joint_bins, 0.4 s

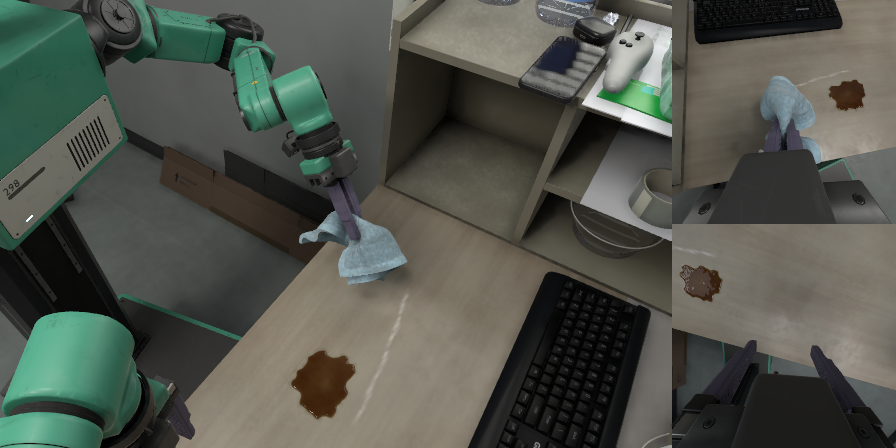R joints 88 65 -77 88 -91 101 -157, 448 -276 183, 0 0 -100, 0 -100 0, 80. L joints 35 59 -44 129 50 -72 41, 506 156 119, 50 -25 -83, -31 -95 10, 7. Torso joints 683. Camera 669 -357 739, -24 62 -75, 93 37 0

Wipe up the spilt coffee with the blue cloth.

128 128 128 129 128 128 128 255 169 60 96 70 120 96 120 18 128
